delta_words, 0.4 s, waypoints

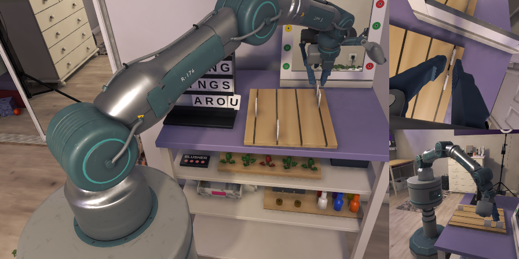R 381 555 995, 7 94 35, 98 0 -19, 18. Camera 638, -6 58 81, 99 11 0

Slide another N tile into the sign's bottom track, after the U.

R left 4 down 41 near 2 tipaway 0
